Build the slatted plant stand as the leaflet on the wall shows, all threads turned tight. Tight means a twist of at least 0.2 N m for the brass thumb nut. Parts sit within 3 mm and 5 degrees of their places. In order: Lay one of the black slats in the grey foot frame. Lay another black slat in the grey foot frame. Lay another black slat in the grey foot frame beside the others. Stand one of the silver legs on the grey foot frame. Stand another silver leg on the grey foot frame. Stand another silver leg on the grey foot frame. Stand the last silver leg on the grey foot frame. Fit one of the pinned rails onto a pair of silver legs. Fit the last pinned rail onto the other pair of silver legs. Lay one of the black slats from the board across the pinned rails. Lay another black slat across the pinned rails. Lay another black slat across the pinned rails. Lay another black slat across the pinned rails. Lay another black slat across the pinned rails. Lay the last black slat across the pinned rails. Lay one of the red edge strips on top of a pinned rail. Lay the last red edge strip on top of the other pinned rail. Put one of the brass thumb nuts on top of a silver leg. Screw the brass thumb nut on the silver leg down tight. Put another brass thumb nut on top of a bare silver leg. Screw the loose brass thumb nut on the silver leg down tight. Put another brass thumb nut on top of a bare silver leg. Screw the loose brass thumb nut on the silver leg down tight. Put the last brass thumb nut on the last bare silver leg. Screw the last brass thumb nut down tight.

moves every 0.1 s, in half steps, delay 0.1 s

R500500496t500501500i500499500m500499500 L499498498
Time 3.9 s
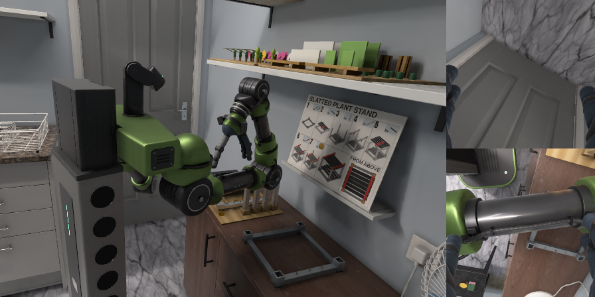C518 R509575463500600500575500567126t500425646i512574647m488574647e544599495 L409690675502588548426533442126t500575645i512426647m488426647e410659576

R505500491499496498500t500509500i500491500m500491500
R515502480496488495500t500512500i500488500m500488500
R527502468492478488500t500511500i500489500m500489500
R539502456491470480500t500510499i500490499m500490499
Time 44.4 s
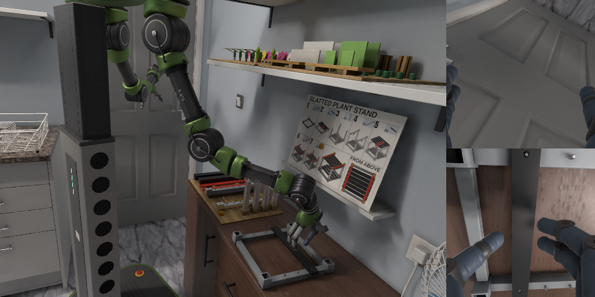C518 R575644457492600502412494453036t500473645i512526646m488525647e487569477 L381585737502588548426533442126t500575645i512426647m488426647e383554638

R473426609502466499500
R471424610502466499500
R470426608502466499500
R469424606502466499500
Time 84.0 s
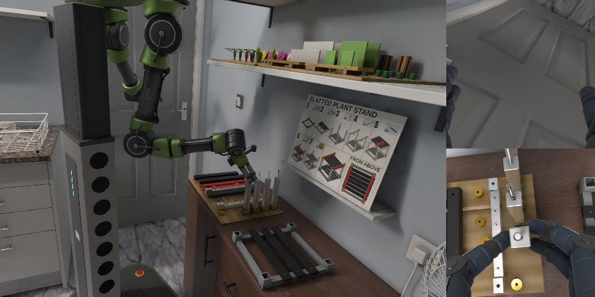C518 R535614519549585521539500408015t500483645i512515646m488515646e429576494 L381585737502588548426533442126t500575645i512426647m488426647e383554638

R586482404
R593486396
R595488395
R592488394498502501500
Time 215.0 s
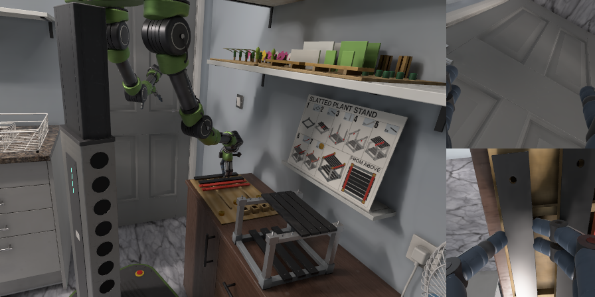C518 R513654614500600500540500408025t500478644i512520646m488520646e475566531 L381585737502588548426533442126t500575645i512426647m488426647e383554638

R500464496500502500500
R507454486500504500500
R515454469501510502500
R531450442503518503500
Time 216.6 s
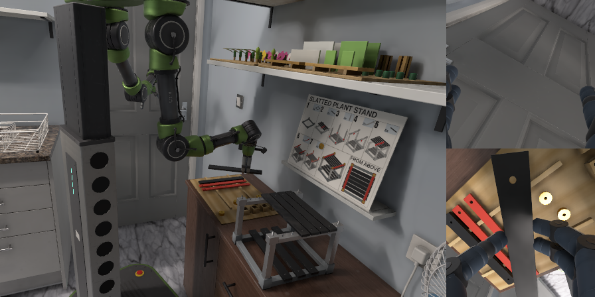C518 R535622558501599512483512402025t500478645i512520646m488520646e455578497 L381585737502588548426533442126t500575645i512426647m488426647e383554638

R524462368504532498500
R523464367505534498500
R521464367505534498500
R520464366505534498500
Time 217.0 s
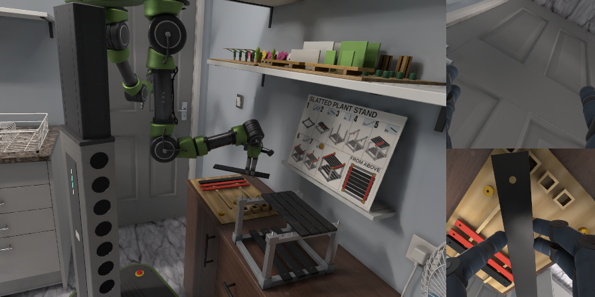C518 R539616536505599515465516408025t500478645i512520646m488520646e448578493 L381585737502588548426533442126t500575645i512426647m488426647e383554638

R518464366504532498500
R518466366504532498500
R518468366504532498500
R520470366505534498500
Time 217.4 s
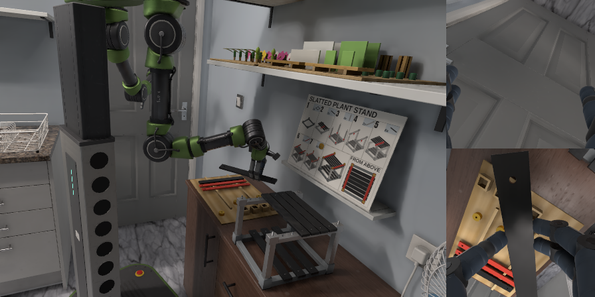C518 R542610513509598517447519417025t500478645i512520646m488520646e444578493 L381585737502588548426533442126t500575645i512426647m488426647e383554638

R519474364505534496500
R519476364503534497500
R517480363503534497500
R517486363503534497500
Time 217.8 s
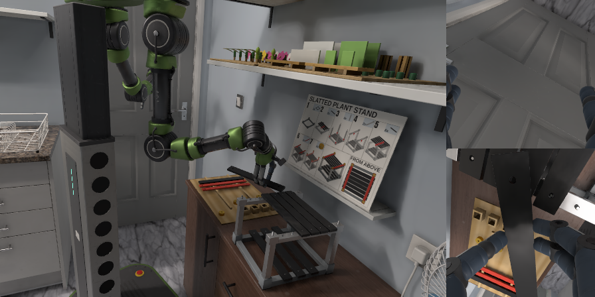C518 R546605491514597518432523430025t500478645i512520646m488520646e446578494 L381585737502588548426533442126t500575645i512426647m488426647e383554638

R517494363503536497500
R517500363504536498500
R517506363504536498500
R517512363503534497500
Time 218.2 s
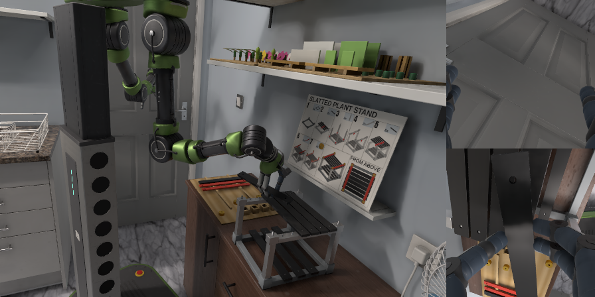C518 R549604467520597517420526446025t500478645i512520646m488520646e452578492 L381585737502588548426533442126t500575645i512426647m488426647e383554638

R514516366503534497500
R510518383503530497500
R508518406501524497500
R507518442501516497500
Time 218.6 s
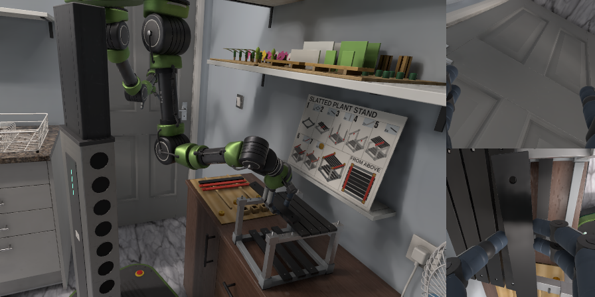C518 R551607444525596515411529465025t500478645i512520646m488520646e458577485 L381585737502588548426533442126t500575645i512426647m488426647e383554638

R503516472
R500510491
hold
hold
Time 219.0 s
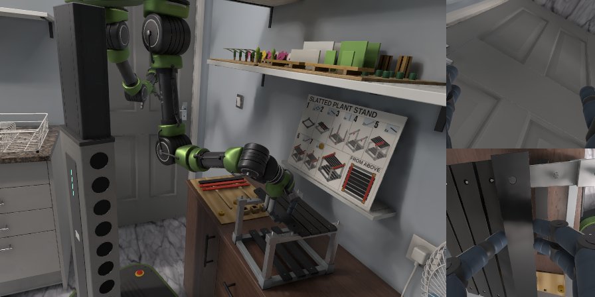C518 R552609440526595514410529468025t500478645i512520646m488520646e459577484 L381585737502588548426533442126t500575645i512426647m488426647e383554638

hold
R497508497497502499500
R495514498496504500500
R495514498
R497508499
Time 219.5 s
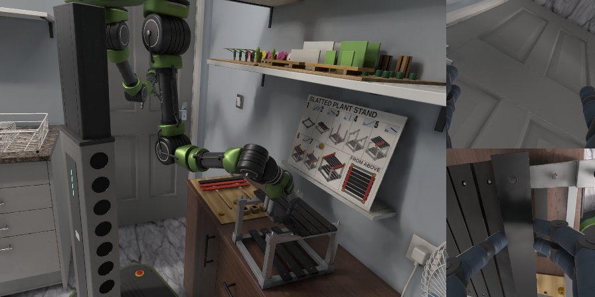C518 R551610440527596512410529468025t500478645i512520646m488520646e458577485 L381585737502588548426533442126t500575645i512426647m488426647e383554638

R499510498
R499514498
hold
R497508499
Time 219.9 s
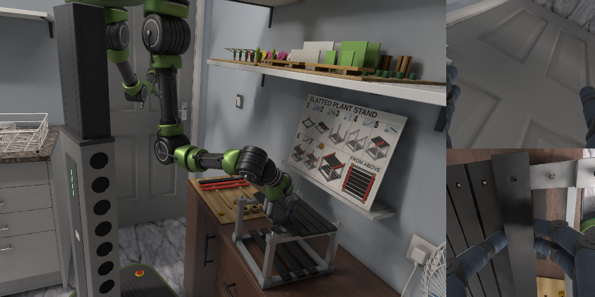C518 R551612440527596511409529469025t500478645i512520646m488520646e457578485 L381585737502588548426533442126t500575645i512426647m488426647e383554638

hold
hold
hold
Rt500510497i500491497m500492497
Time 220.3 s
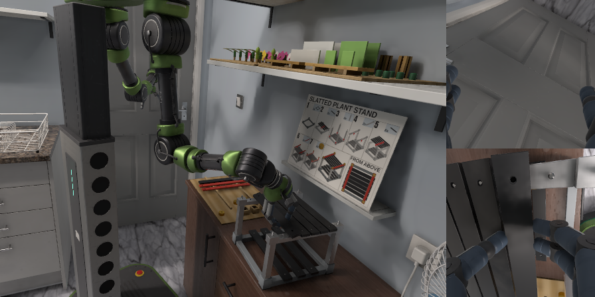C518 R551614440526596511409529469027t500477645i512521646m488521646e457578486 L381585737502588548426533442126t500575645i512426647m488426647e383554638

Rt500503499i500497499m500497499
Rt500499500i500501500m500501500
Rt500498500i500502500m500502500
Rt500497500i500503500m500503500
hold
Ri500503500m500503500
Ri500503500
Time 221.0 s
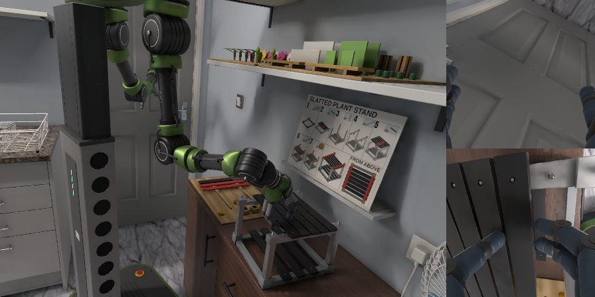C518 R551613440526596511409529469032t500474645i512523647m488524646e457578486 L381585737502588548426533442126t500575645i512426647m488426647e383554638

Rt500499501m500502500
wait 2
R499484498
R498470501
R497464517498494501500
